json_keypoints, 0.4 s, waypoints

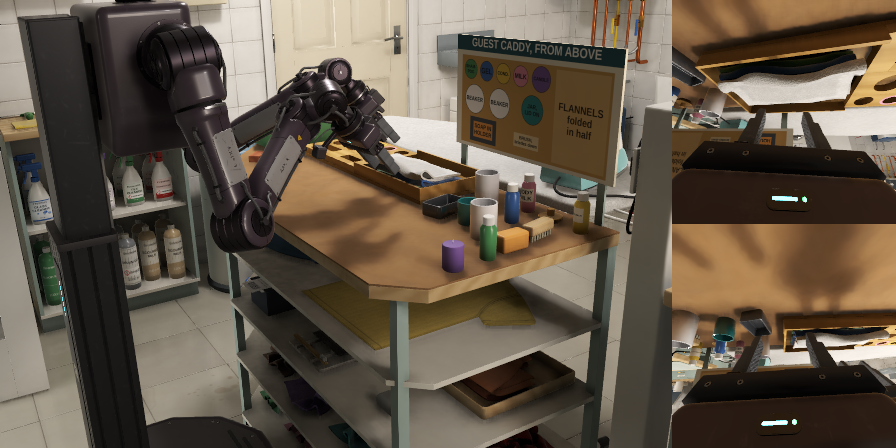R 511 -147 117, 64 5 -76, -9 100 -1, 62. L 639 23 135, 62 -17 -77, 26 97 0, 52. Base. Camera -284 -1422 528, 44 83 -34, 88 -48 -4
{"right": {"points": [434.1, -153.3, 208.7, 514.7, -188.1, 117.2, 507.5, -106.4, 116.6]}, "left": {"points": [565.0, 43.1, 227.5, 648.5, 57.6, 135.2, 630.0, -11.7, 135.4]}, "base": [0.0, 0.0, 0.000]}

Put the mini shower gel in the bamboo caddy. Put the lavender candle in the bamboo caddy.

{"right": {"points": [433.3, -155.2, 208.9, 514.0, -189.9, 117.5, 506.8, -108.2, 116.9]}, "left": {"points": [564.2, 41.0, 228.0, 647.7, 55.6, 135.8, 629.2, -13.6, 135.9]}, "base": [-13.4, -59.3, -0.001]}
